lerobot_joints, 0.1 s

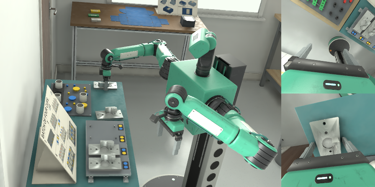R joints 109 114 -112 117 -99 89 23, 303 -615 10, -1 0 -100, 33 94 0, 96. L joints 127 65 -95 106 -66 113 -135, 474 379 337, 0 0 -100, 0 -100 0, 110. Torso joints 589. Camera 1174 1302 1228, -44 -74 -51, -89 45 12
{"right_j1.pos": 108.8, "right_j2.pos": 114.4, "right_j3.pos": -112.2, "right_j4.pos": 117.0, "right_j5.pos": -99.0, "right_j6.pos": 89.2, "right_j7.pos": 23.5, "right_grip.pos": 87, "left_j1.pos": 127.5, "left_j2.pos": 65.1, "left_j3.pos": -95.4, "left_j4.pos": 105.8, "left_j5.pos": -66.0, "left_j6.pos": 112.8, "left_j7.pos": -135.2, "left_grip.pos": 100, "t1.pos": 589.0}

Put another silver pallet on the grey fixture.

{"right_j1.pos": 108.7, "right_j2.pos": 114.3, "right_j3.pos": -112.2, "right_j4.pos": 117.0, "right_j5.pos": -98.9, "right_j6.pos": 89.3, "right_j7.pos": 23.5, "right_grip.pos": 51, "left_j1.pos": 127.5, "left_j2.pos": 65.1, "left_j3.pos": -95.4, "left_j4.pos": 105.8, "left_j5.pos": -66.0, "left_j6.pos": 112.8, "left_j7.pos": -135.2, "left_grip.pos": 100, "t1.pos": 589.0}
